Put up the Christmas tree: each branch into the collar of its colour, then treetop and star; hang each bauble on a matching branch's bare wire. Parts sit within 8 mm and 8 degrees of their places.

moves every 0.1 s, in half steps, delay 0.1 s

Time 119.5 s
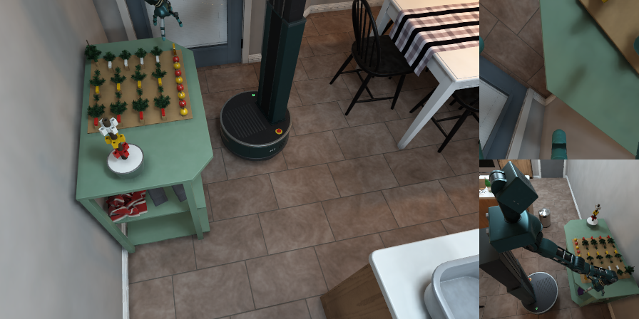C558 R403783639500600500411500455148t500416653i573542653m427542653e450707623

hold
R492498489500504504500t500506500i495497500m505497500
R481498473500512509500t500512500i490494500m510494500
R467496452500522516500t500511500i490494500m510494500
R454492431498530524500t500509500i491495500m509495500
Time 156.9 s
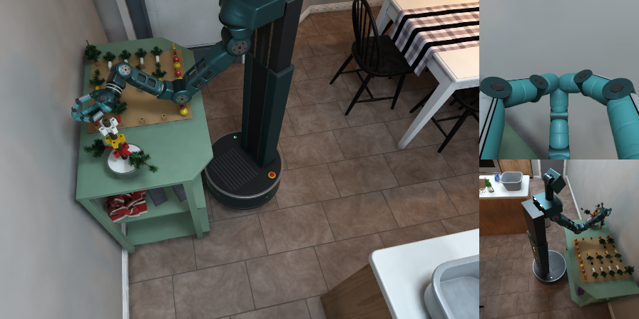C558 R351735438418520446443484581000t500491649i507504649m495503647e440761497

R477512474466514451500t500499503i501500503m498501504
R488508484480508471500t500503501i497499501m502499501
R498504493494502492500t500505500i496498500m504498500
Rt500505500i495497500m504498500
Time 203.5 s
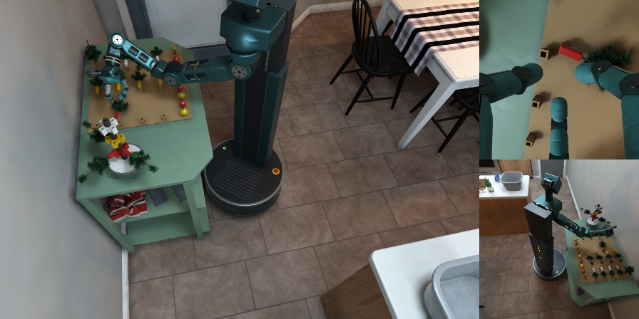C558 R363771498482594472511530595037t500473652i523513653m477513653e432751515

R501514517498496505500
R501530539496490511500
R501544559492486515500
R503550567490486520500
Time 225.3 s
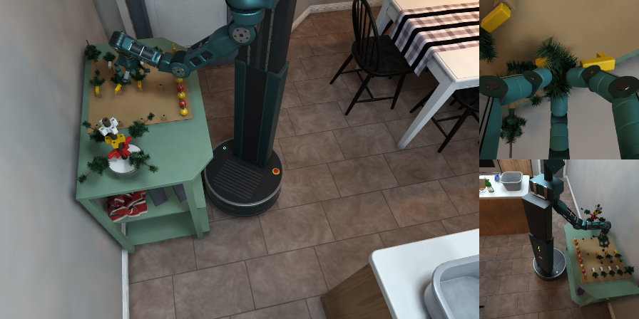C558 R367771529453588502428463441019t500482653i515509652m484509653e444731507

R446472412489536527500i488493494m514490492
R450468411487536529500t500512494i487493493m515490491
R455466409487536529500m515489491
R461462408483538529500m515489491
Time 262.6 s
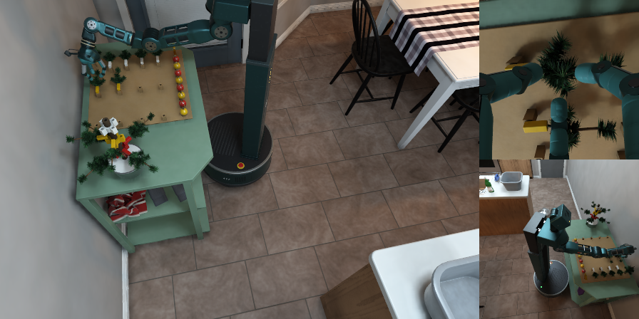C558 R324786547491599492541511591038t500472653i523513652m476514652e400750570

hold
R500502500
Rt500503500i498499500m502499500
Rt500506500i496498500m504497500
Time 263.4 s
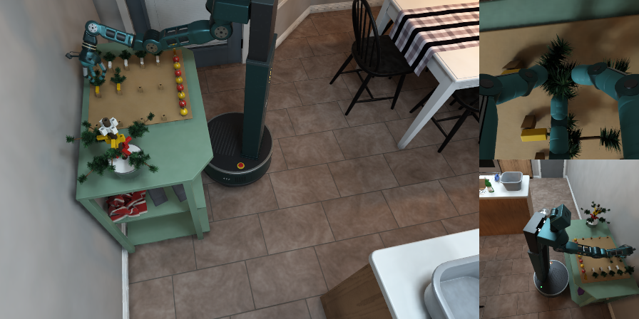C558 R324788547490599492541512591028t500479653i520511652m480511653e400752570

Rt500501500i496498500m505497500
Ri496497500m501500500
Rt500505498i496498498m504498498
Rt500511496i491495495m510494495
Rt500514494i487492492m515491492
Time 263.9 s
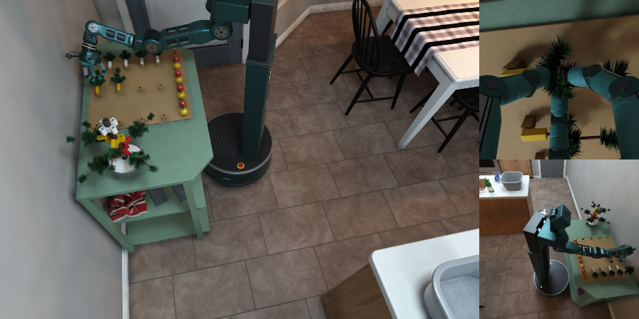C558 R324788547490599492541512591020t500482653i516509653m483510653e400752570

R500500500
R500500500502500500500m514491492
R500496498504500500500i487492493
R500492498506500500500t500513494m515491491
R500492496508500502500
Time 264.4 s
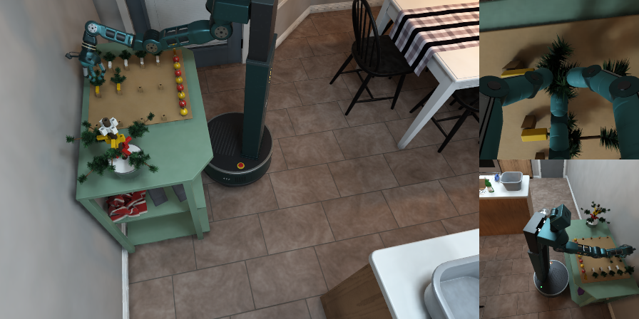C558 R324788546490599493541510591018t500484653i515509652m484509652e400752570

R502490496506500502500i486492492m515491491
R502484498504500500500m515491491
R500478500i485491491m516490491
R500474500502500500500m516490491
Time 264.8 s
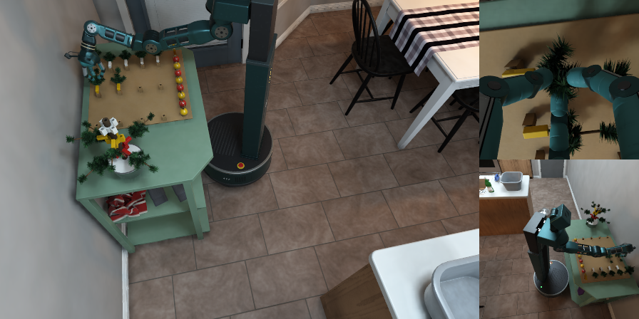C558 R324786546490599497541507591018t500484653i515509652m484509652e400750568

R500472500
R500468500
R500470502
R500482500
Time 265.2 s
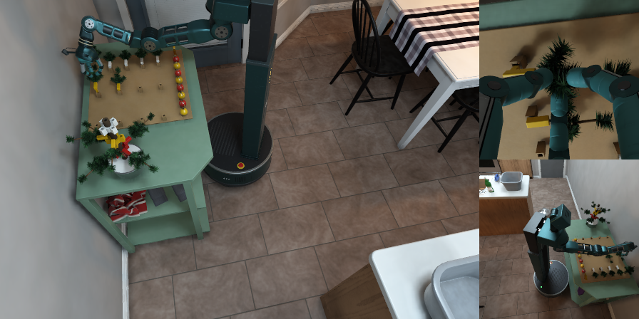C558 R324780546490599498541506591018t500484653i515509652m485509652e399746568

hold
hold
R500500500
hold
R500492500e500494500
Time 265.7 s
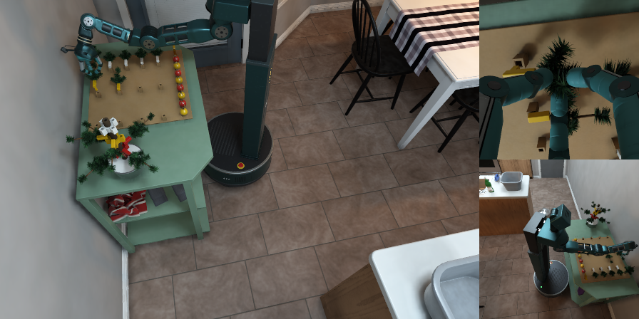C558 R324777546490599498541506591018t500484653i515509652m485509652e399745567

R500482500e500484500
R500470500e500472500
R500458500e500462500
R502460500e500462500
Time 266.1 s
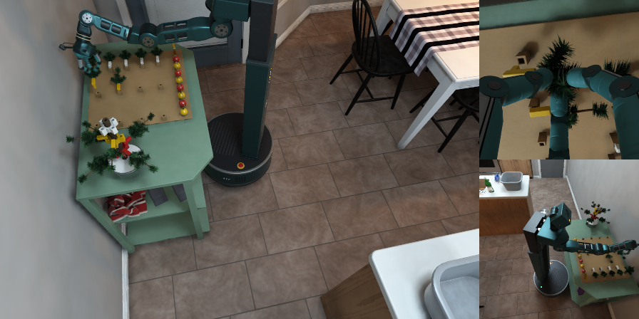C558 R324772546490599498541506591018t500484653i515509652m485509652e399741567

R502458502e500460500
R500458500e500458500
R500460500e500460500
R500460500e500460500
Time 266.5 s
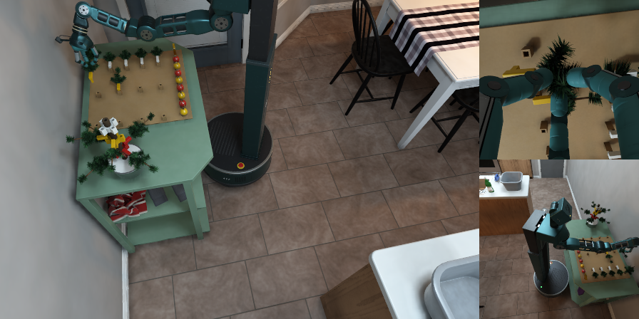C558 R324763546490599498541506591018t500484653i515509652m485509652e398732567

R500460500e500460500
R500460500e500460500
R500460500e500460500
R500462500t500514493i486491492m516490491e500462500
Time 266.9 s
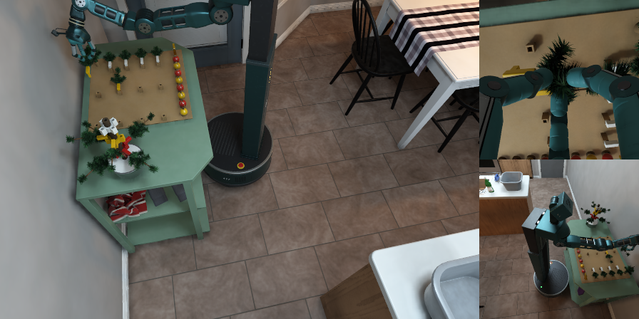C558 R324754546490599498541506591018t500484653i515509652m485509652e398723567

R500462500m516490491e500462500
R500464500m516489491e500464500
R500466500m516489491e500466500
R500468500m516489491e500468500
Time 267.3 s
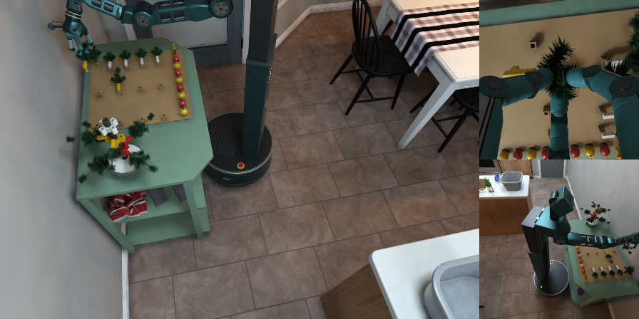C558 R324746546490599498541506591018t500484652i515509652m484509652e398715567

R500468500m516489491e500468500
R500468502m516489491e500468500
R500468502m516489491e500468500
R500472500m516489491e502472500
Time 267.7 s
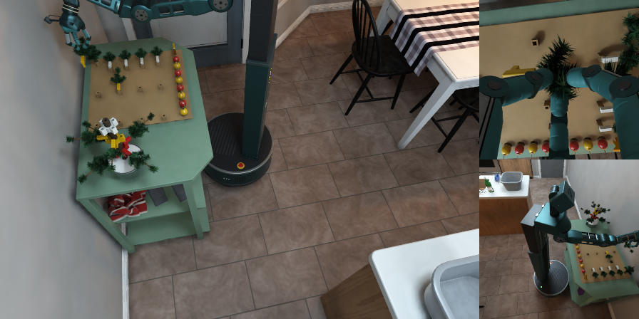C558 R324739546490599498541506591018t500484652i515509652m484509652e398708567

R500482500m516489491e502478500
Rm516489491
R500500500m516489490
Rm516489490
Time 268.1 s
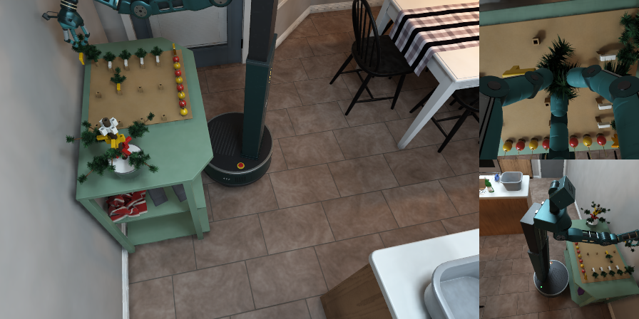C558 R324736546490599498541506591018t500484652i515509652m484509652e399703568

Rm516489490
Rm516489491
R506498492500498500500m516489491
R516498474502498496500m516489491
R527498452504498492500m516489491
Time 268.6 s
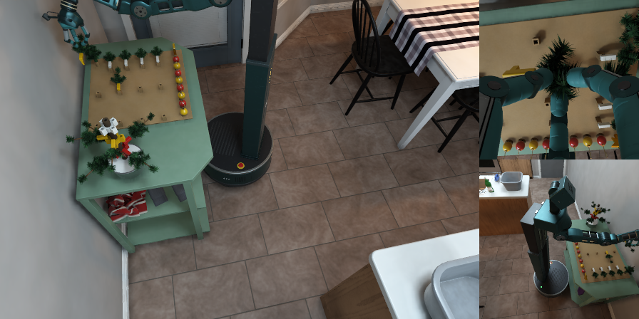C558 R325736545490599498540506591018t500484652i515509652m484509652e399704567

R539496427506498490500m516489490
R547496413506498488500m516489490
R549496409506498490500m516489490
R549494407504500492500m516489491
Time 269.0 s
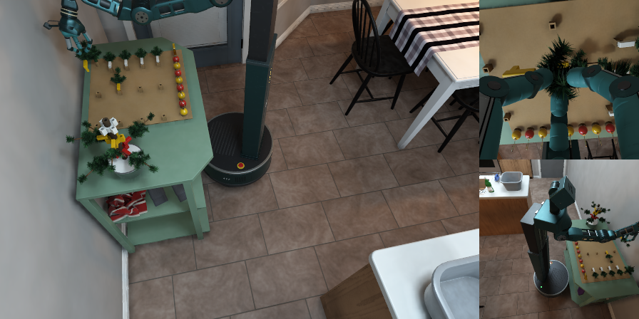C558 R332736531497600501539500592018t500484652i515509652m484509652e400705558

R549494407504502492500m516489491
R549494409m516489491
R551494409502502496500m516489490
R551496409502502498500t500513494m516489490
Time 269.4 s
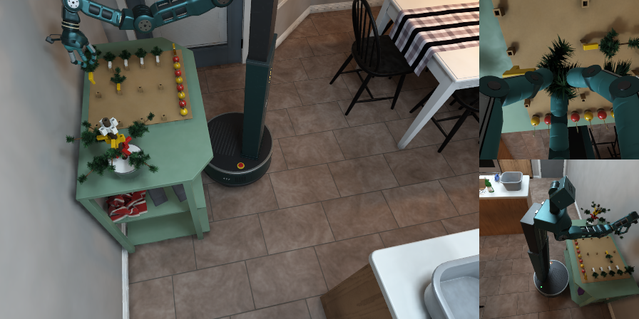C558 R343735511502600505539495592018t500484652i515509652m484509652e404706545

R551494409500502500500m516489490
R553494409498504502500m516489490
R553494409498504504500m516489490
R555494409496502504500m515489490
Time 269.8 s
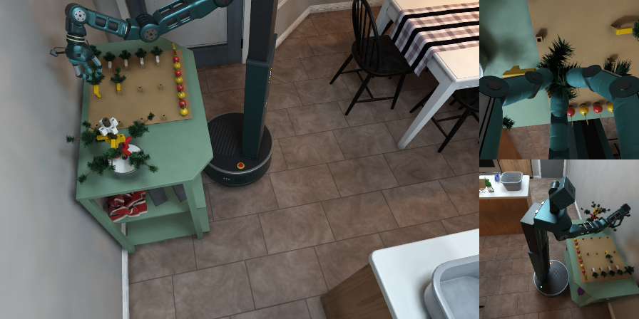C558 R355733491503600505541494591018t500484653i515509652m485509652e410708532

R555492411494502506500m515489490
R557494413494502508500m515489491
R557496413492502508500m515489491
R557496415492500508500m515489491
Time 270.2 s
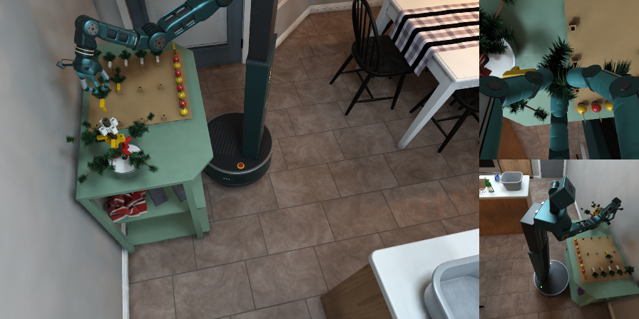C558 R366732471498600502543499590018t500484653i515509652m485509652e418710521

R553496419492500510500m515489491
R545500433494500510500m515489491
R533502453496498508500m515489491
R522502472498498506500m515489491
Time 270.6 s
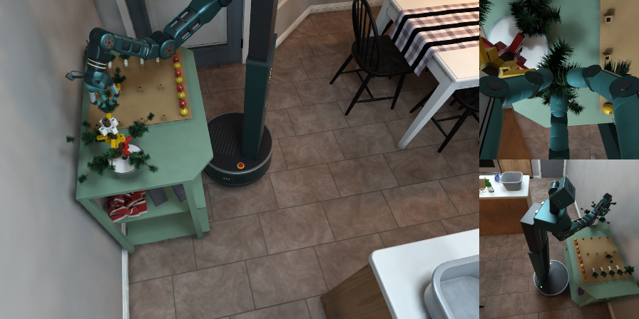C558 R378732453491600496543507590018t500484653i515509652m485509652e427712512

Rm515489491
Rm515489491
Rm515488491
Rm515488491
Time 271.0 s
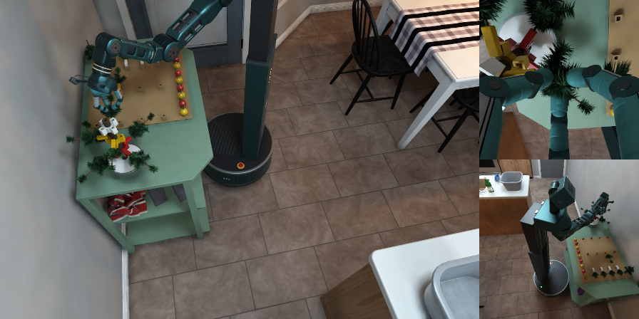C558 R380732450488599496542509590018t500484653i515509652m485509652e430713511

R500502500m515488491
R500508500m515488491
R500514500m515488491
R500516502498498500500m515488491
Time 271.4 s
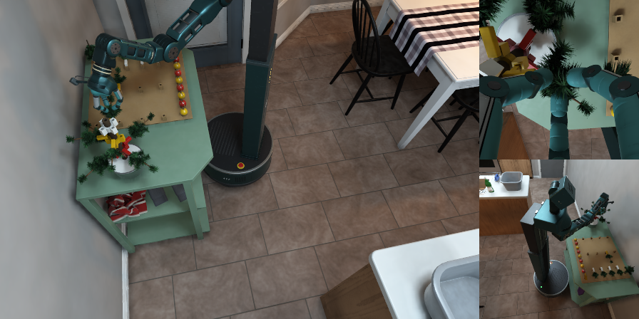C558 R380733450488599496542509590018t500484653i515509652m484509652e430713511

R500516502m515488491
R500518502498500500500m515488491
R500520502m515488491
R500522502496500500500m515488491
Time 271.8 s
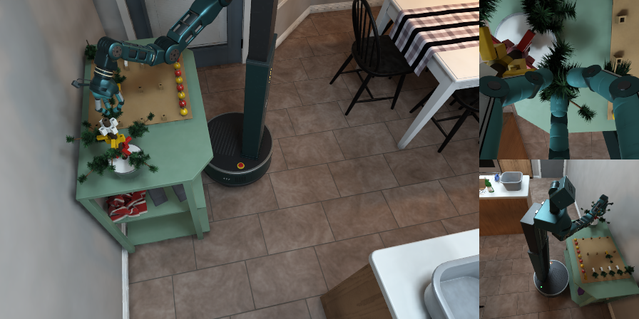C558 R380737450488599494541510590018t500484653i515509652m484509652e430716512

R500518502m515488491
Rm515488491
Rm515488491
R500500500m515488491
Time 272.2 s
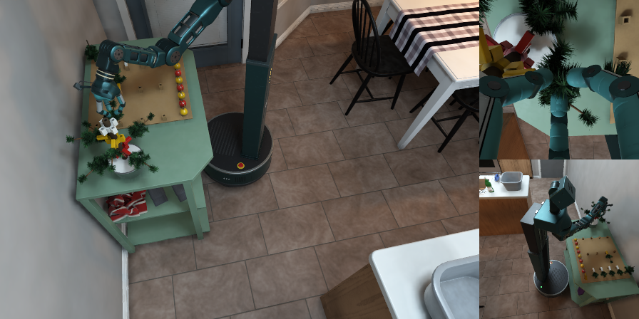C558 R380740450488599493541512590018t500484653i515509652m484509652e431720513

Rm515488491
Rt500507497i492495496m509493495
Rt500501500i499499500m501499500
Rt500499500i501500500m499500500
Rt500499500i501501500m499501500
Rt500498499i501501499m499501499
Rt500498499i502501499m498501499
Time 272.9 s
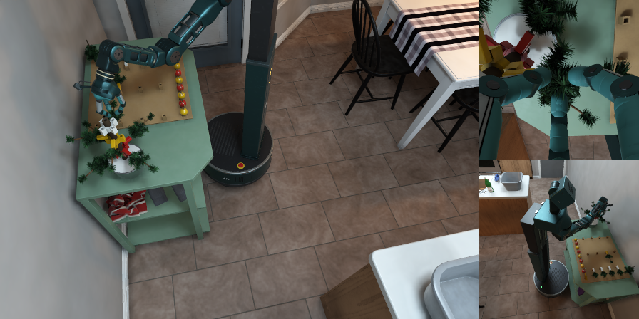C558 R380740450488599493541512590022t500482653i517510652m483510653e431720513

Rt500496500i503502500m497502500
Rt500497500m498501500
Rt500497500i501501500
hold
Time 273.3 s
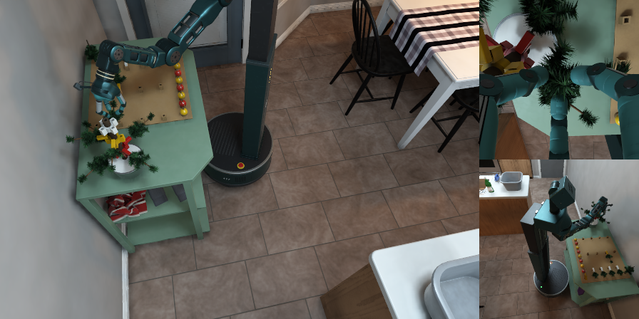C558 R380740450488599493541512590028t500478653i520511652m480511652e431720513

R500494502
R502484502i500500501
R504474502
R504466502
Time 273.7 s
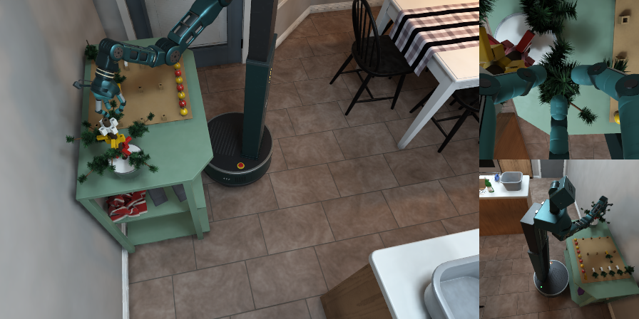C558 R380738450488599493541512590029t500477652i520512652m480511652e431719513

R504462502
R504468504
R502480502
R500490500
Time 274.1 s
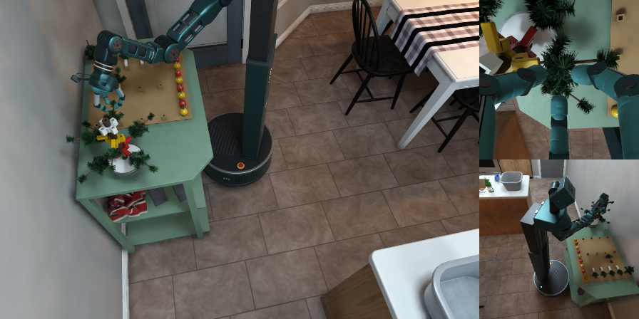C558 R381731451488599492541512590029t500477652i520511653m480511652e430715512

hold
hold
R492506518504498498500t500496500i504502500m496502501
R483512540508492496500
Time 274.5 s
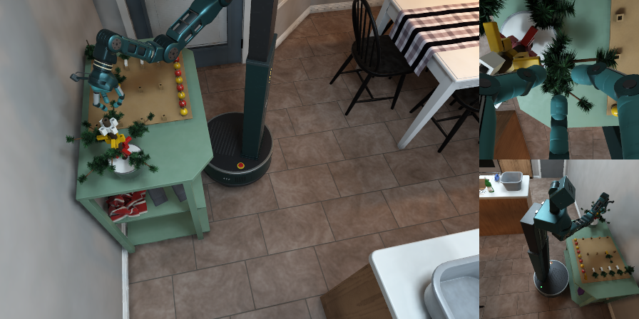C558 R381731451488599493541511590030t500477652i520511653m480511652e430714511

R471518560512488492500
R463524577514484490500
R461528585514484488500
R461534589512484486500
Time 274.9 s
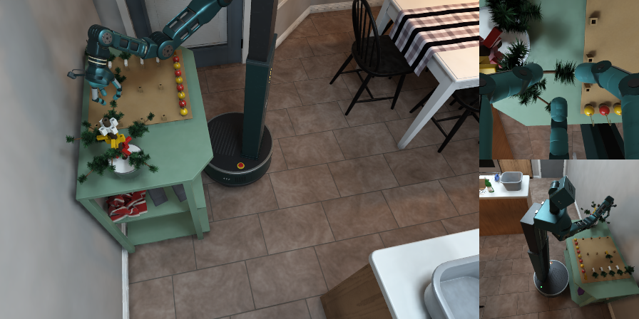C558 R375735466495600501532501595037t500473652i524514653m477513653e424715517

R463536589510484486500
R465540589508484486500
R469542589504484486500
R471542588502484486500
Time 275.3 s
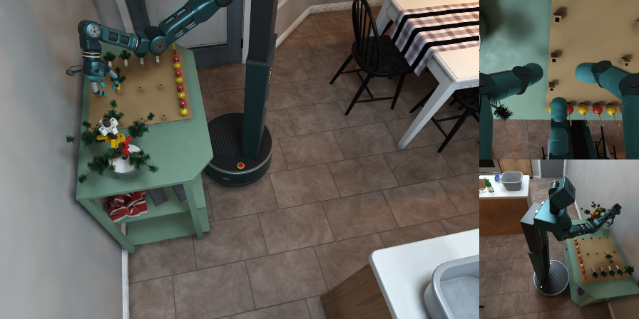C558 R367743485505600508520491598038t500473652i524514653m477513653e416717528

R471542588500484488500
R471544588496484490500
R473546588494484492500
R473544588492484492500
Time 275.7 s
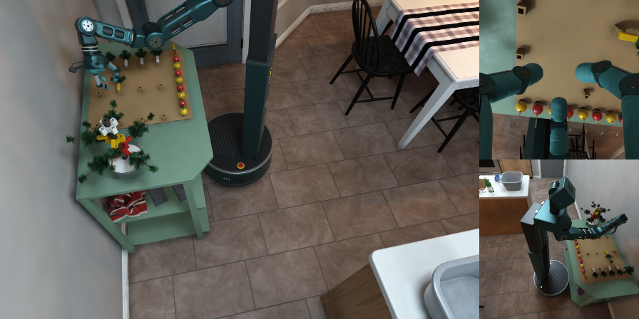C558 R361753505512599507507492599038t500473652i524514653m477513653e411721540

R475546588490486494500
R477544588488488496500
R479544590486490498500
R477542592482492502500
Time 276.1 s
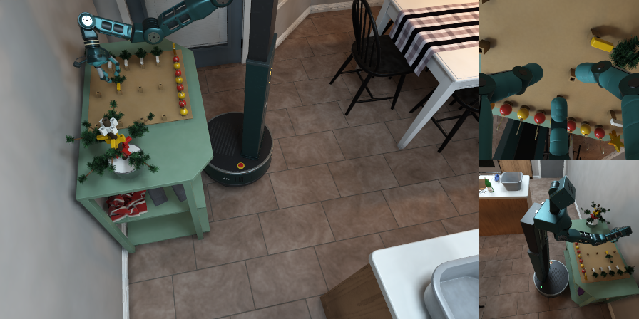C558 R356763524515599500497500600038t500473652i524514653m477513653e408725554

R479544592480494506500
R481542592480494508500
R483540586482496508500
R483536578484500510500
